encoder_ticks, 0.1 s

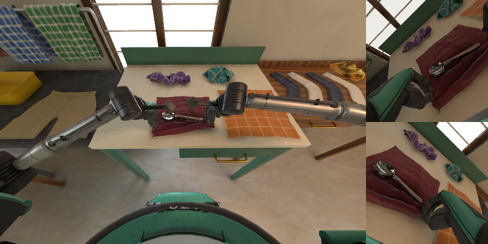R joints 80 53 -90 128 46 -80 80, 419 -110 888, -13 0 -99, 99 0 -13, 0, tips 16 45 122, 24 55 124, 5 54 124, -10 43 56, -22 42 51. L joints 40 46 -50 132 30 -94 61, 411 120 890, -10 0 -99, -99 0 10, 4, tips 15 -38 124, 24 -57 125, 6 -56 125, -10 -40 66, -22 -39 60. Torso joints 260. Base. Head 0 48. Camera 124 0 1303, 58 0 -81, 0 -100 0
2960,2646,1029,3505,2570,1138,2953,0,16,45,122,24,55,124,5,54,124,-10,43,56,-22,42,51,2504,2575,1481,3546,2391,980,2745,4,15,-38,124,24,-57,125,6,-56,125,-10,-40,66,-22,-39,60,260,0,0,2048,2049,2595

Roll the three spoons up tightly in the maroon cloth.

2960,2646,1029,3505,2570,1138,2953,0,17,58,116,22,48,121,5,47,121,-10,43,56,-21,41,51,2493,2584,1474,3568,2361,987,2759,12,15,-32,125,24,-61,125,6,-62,125,-10,-40,66,-22,-39,60,260,0,0,2048,2048,2595
